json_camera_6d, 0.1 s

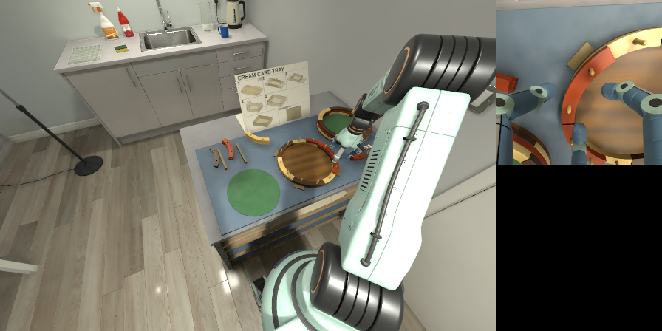R 404 -44 798, -1 60 80, -98 -14 10, 58, tips 0 -38 147, 32 18 146, -32 18 147. Base. Head -22 53. Camera 696, 0 -60 -80
{"arm": {"position": [0.404, -0.044, 0.798], "rotation": [-0.174, 0.784, -0.597, -0.985, -0.143, 0.098], "gripper": 0.058, "thumb": [0.000, -0.038, 0.147], "index": [0.032, 0.018, 0.146], "middle": [-0.032, 0.018, 0.147]}, "base": [0.000, 0.000, 0.000], "head": [-0.384, 0.925]}

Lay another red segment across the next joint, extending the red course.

{"arm": {"position": [0.444, -0.067, 0.790], "rotation": [-0.391, 0.732, -0.558, -0.920, -0.317, 0.229], "gripper": 0.059, "thumb": [0.000, -0.038, 0.147], "index": [0.032, 0.019, 0.146], "middle": [-0.033, 0.019, 0.147]}, "base": [0.000, 0.000, 0.000], "head": [-0.383, 0.925]}
